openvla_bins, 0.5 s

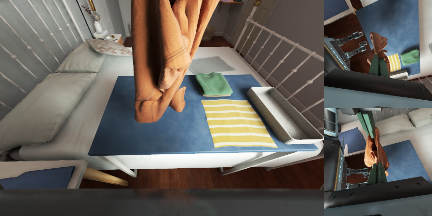R 95 -189 152, -72 44 54, 0 -78 63, 3. L -29 -190 145, 0 63 78, 52 -66 53, 3. Base. Head 0 52. Camera 1231, 0 -62 -78

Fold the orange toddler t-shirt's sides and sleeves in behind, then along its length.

128 128 128 128 128 128 8 128 128 128 128 128 128 9 128 128 128 128 128
